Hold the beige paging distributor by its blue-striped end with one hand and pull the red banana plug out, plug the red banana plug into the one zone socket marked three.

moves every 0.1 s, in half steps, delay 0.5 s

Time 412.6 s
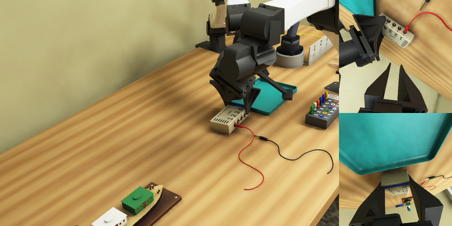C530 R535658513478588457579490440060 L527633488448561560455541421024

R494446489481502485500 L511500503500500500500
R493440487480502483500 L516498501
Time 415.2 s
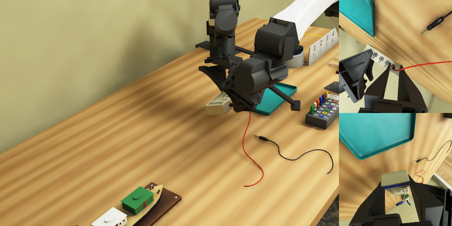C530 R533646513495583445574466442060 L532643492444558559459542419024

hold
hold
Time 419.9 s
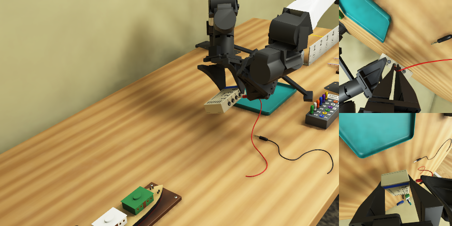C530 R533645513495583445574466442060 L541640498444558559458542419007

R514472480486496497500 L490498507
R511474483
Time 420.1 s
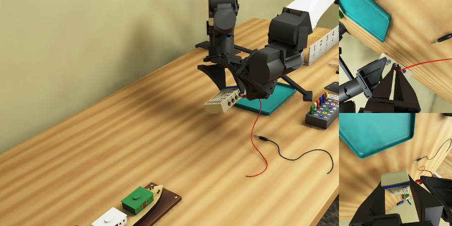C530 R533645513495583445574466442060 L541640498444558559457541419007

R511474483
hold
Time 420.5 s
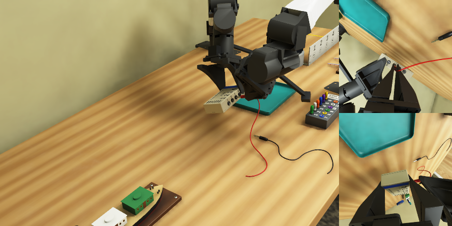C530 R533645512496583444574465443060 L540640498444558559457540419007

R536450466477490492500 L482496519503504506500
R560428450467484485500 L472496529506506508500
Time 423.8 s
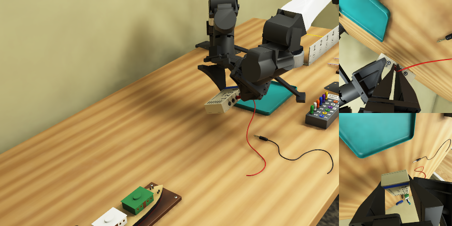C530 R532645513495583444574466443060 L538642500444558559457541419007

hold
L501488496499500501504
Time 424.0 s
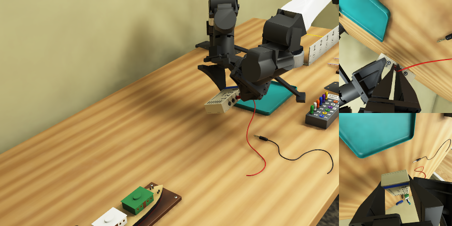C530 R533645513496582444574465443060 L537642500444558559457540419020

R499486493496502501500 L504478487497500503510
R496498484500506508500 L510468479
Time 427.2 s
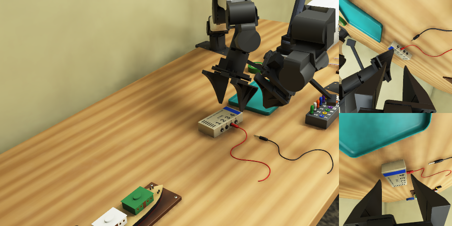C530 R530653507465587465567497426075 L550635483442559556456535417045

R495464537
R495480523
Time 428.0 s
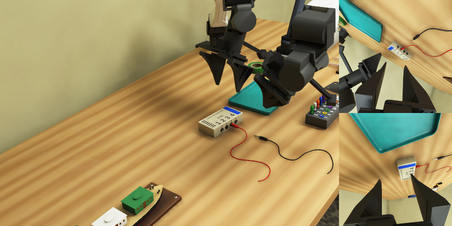C530 R528644520464587465567498426075 L550635483442559556456535417045

hold
hold
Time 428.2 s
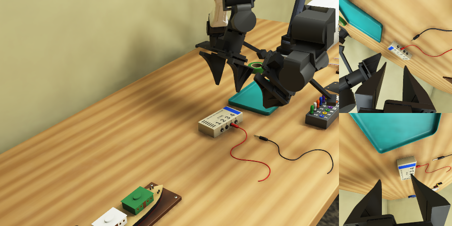C530 R529644520464587465567498426075 L550635483442559556456535417045

hold
hold
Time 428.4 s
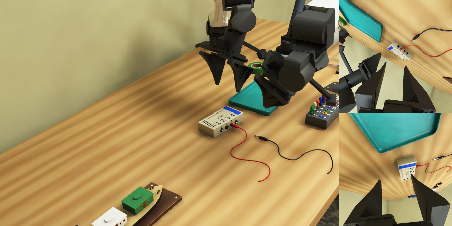C530 R529644520464587465567498426075 L550635483442559556456535417045

hold
hold
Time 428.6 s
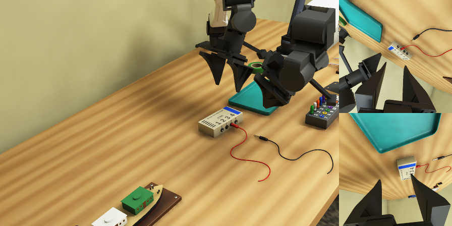C530 R529644520464587465567498426075 L550635483442559556456535417045

hold
hold
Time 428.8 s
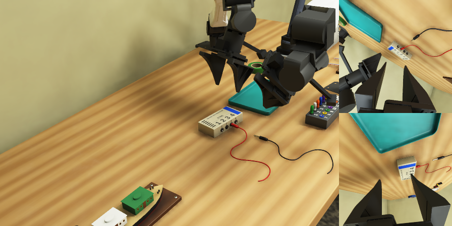C530 R529644520464587465567498426075 L550635483442559556456535417045

done
